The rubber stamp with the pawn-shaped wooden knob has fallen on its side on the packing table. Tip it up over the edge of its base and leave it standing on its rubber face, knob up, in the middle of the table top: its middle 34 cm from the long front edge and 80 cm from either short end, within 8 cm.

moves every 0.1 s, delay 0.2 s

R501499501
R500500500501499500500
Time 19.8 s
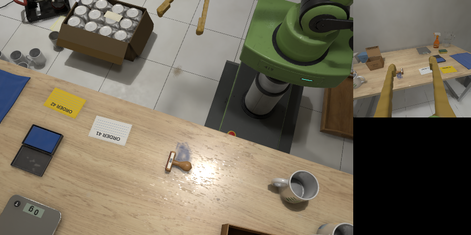C567 R501644374455528415411489544096e634542410

R499501497504497499497
R498503491508494498500
R498506484512491498497
R497508477516488498500
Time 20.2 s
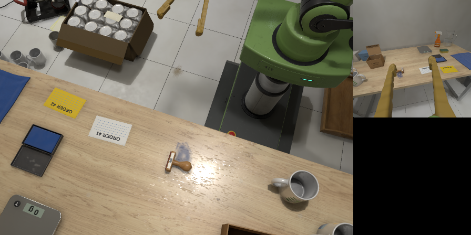C567 R500645373458532415409488541093e635542410

R497510471519486498496
R497512468522484499500
R498514466523483500495
R499515465523483501500
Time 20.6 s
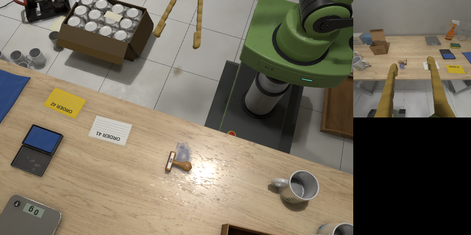C567 R499649361474553419404483520086e635542413

R501515464522484502496
R502515463522483504500
R503516463522483505495
R505516462522483506500
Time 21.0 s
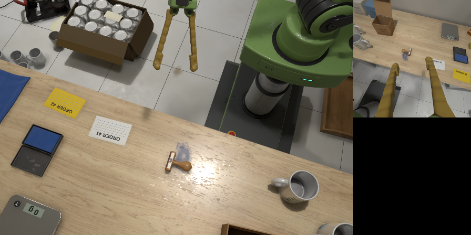C567 R499655346490578438403480489078e628541418

R507517462522483507496
R509517464521483509500
R510518464521483510497
R512518466520483511500
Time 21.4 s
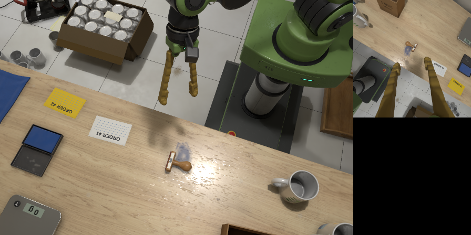C567 R501663329494594465411479459070e617540417

R512519466520483512500
R513520469519483513500
R513521471519483514500
R513522473518482516500
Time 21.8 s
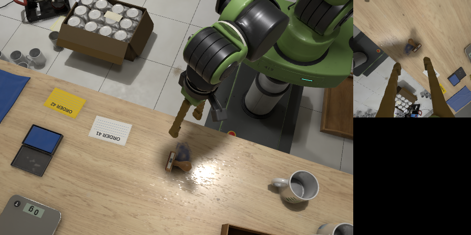C567 R506671314483598492429482432067e608540409

R512523476517482517500
R511524479516483518500
R509526481515484518500
R507527486514484519500
